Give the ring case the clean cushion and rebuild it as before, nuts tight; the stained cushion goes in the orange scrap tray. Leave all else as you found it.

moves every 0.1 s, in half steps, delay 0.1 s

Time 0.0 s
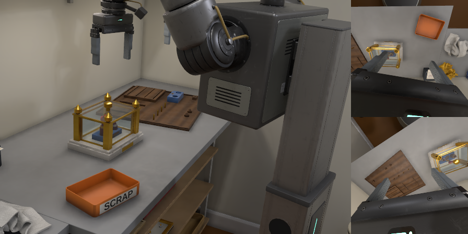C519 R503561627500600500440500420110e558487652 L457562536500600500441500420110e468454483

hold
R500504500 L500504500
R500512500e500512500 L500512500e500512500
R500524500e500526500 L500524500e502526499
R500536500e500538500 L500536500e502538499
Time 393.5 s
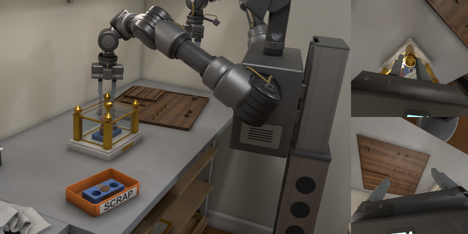C519 R519581664500600500523500403110e570508703 L443616611500600500596500526032e484540563

L500500500500390500500e500502500
L500498500500390500500e500502502
L500500500500390500500e502498502
L500500500500390500500e502496500
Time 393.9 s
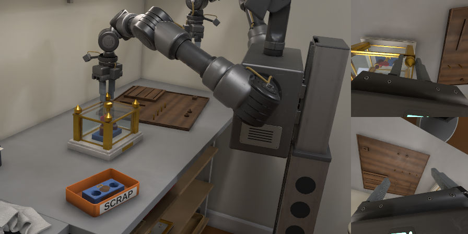C519 R519581664500600500523500403110e570509703 L443616612500600500537500593032e484540563

L500500500500392500500e500498500
L500500500500390500500e500500500
L500500500500390500500e500500500
L500500498500390500500
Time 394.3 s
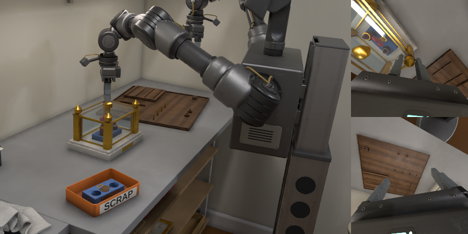C519 R519581664500600500523500403110e570509703 L443616612500600500467500594032e485540563

L500498498500392500500e498504500
L502500500500390500500e502498502
L502500500500392500500e502496502
L502500500500392500500e500498500
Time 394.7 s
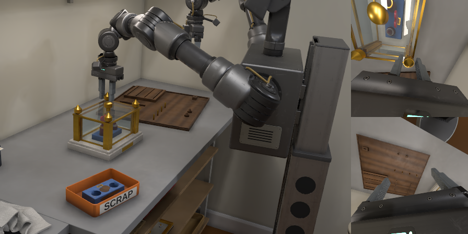C519 R519581664500600500523500403110e570509703 L443616611500600500408500540032e484541563

L500500500500390500500e500500500
L500500500500390500500e500502500
L500500500500392500500e502498500
L500500500500390500500e502498500
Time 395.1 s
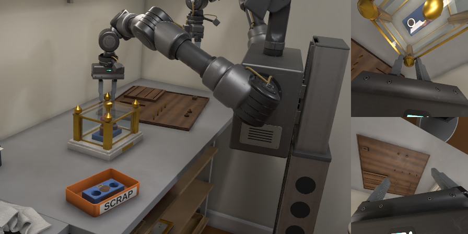C519 R519581664500600500523500403110e570509703 L443616611500600500408500460032e484541563

L500498500502390500500e498504500
L500498500502398500500
L500500498500434500500
hold
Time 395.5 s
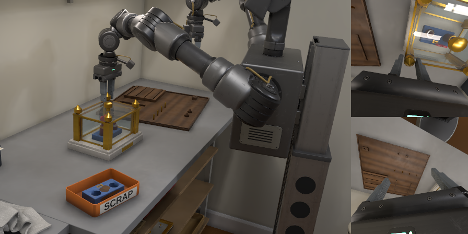C519 R519581664500600500523500403110e570509703 L443616612500600500470500405032e484542563

hold
hold
L500500500500508500488
L500500500500520500500
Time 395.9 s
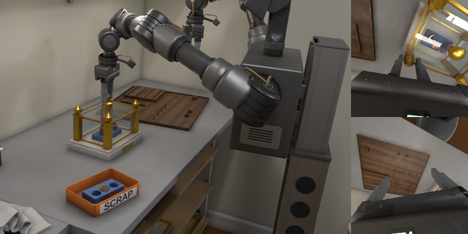C519 R519581664500600500523500403110e570509703 L443616611500600500473500404032e484543564

L500500500500554500500
L500498498500590500500e505476491
L500498498500606500492
L500498498500608500500
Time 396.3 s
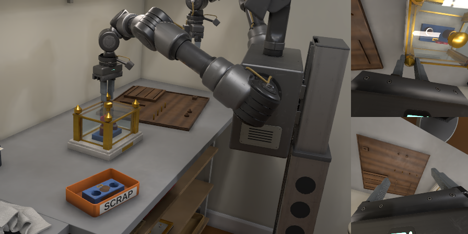C519 R519581664500600500523500403110e570509703 L443616612500600500432500427025e485539562

L499498496500610500500
L499498496500610500500
L499498496498610500500e504494499
L499498496498608500500e500504502
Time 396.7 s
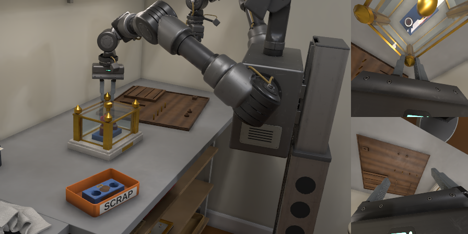C519 R519581664500600499523500403110e570509703 L443616612500600500400500501025e486535562

L497498496500608500500
L497498496500608500500e502498500
L497498496500610502500e498502500
L497498496500608502500e498500500
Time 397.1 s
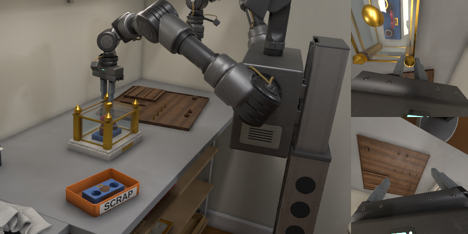C519 R519581664500600500523500403110e570509703 L444616612501600500432500573025e486535562

L498498498500608502500e500498500
L498498498500610502500e500498500
L498498498500612502500e500498500
L498498498500608500500e502498500
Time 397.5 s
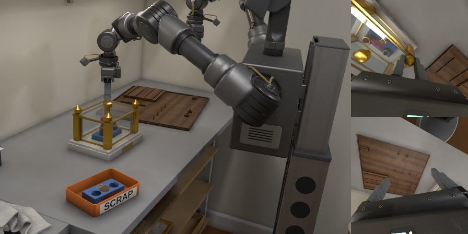C519 R519581664500600500523500403110e570509703 L444616612500600500507500600025e486535562

L498498498500610500500e502498500
L498498498500608500500e500500500
L498498500500608500500e500500500
L498498500500610500500e502498500
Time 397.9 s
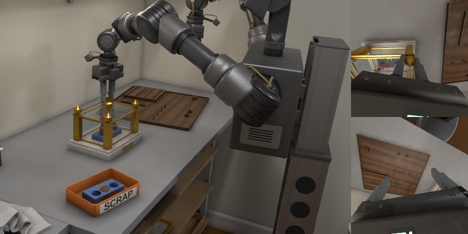C519 R519581664500600500523500403110e570508703 L443616611500600500578500563025e486535562

L498498500500610500500e502500500
L498498500500610500500e500502498
L498498500500610500500e500502498
L500498500500610500500e500500500
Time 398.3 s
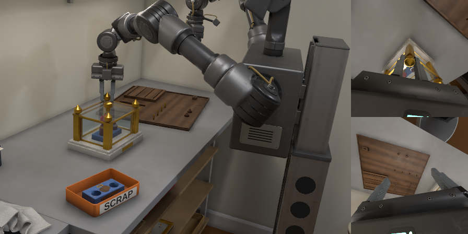C519 R519581664500600500523500403110e570509703 L443616611500600500600500496025e487535562

L500498500500608500500e500500500
L500498500500602500500
L500498500500564500500
L500498500500524500500
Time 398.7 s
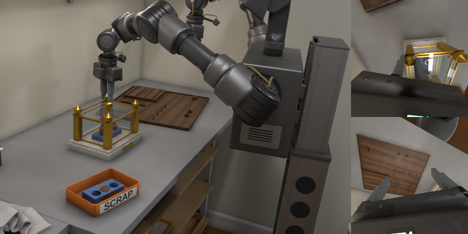C519 R519581664500600500523500403110e570509703 L443616611500600500567500426025e487535562

hold
hold
L502498500500494500510
L502498500500480500508
